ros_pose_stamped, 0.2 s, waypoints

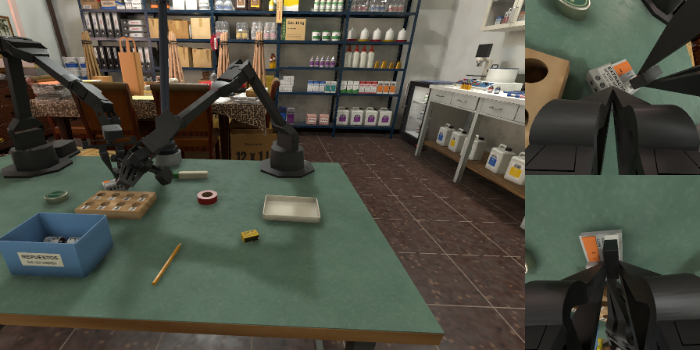R 218 -103 53, 23 9 -97, -57 82 -6, 13. L 255 -78 35, -30 -68 -66, -92 3 39, 0. Camera 1029 337 389, -92 4 -40, 4 100 1
right_pose: {position: {x: 0.2183, y: -0.1026, z: 0.0535}, orientation: {x: -0.300, y: 0.946, z: 0.010, w: 0.125}}
right_gripper: {position: 0.0128}
left_pose: {position: {x: 0.2552, y: -0.0777, z: 0.0347}, orientation: {x: 0.686, y: -0.601, z: 0.122, w: 0.392}}
left_gripper: {position: 0.0000}

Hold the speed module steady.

right_pose: {position: {x: 0.2184, y: -0.1028, z: 0.0528}, orientation: {x: -0.299, y: 0.946, z: 0.011, w: 0.125}}
right_gripper: {position: 0.0028}
